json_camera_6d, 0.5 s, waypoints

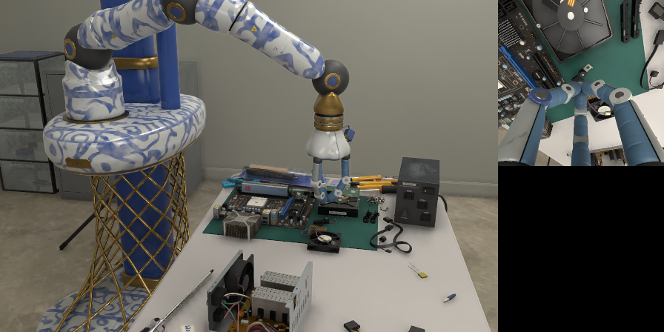R 166 63 1111, 1 95 32, 36 29 -89, 3, tips 0 -9 147, 9 5 147, -8 4 147. Camera 497, -1 -94 -33
{"arm": {"position": [0.166, 0.063, 1.111], "rotation": [0.934, -0.122, 0.335, 0.357, 0.293, -0.887], "gripper": 0.003, "thumb": [0.000, -0.009, 0.147], "index": [0.009, 0.005, 0.147], "middle": [-0.008, 0.004, 0.147]}}

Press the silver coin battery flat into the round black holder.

{"arm": {"position": [0.101, 0.064, 1.161], "rotation": [0.881, -0.162, 0.445, 0.474, 0.284, -0.834], "gripper": 0.000, "thumb": [0.000, -0.001, 0.142], "index": [-0.003, -0.002, 0.140], "middle": [0.002, -0.002, 0.141]}}
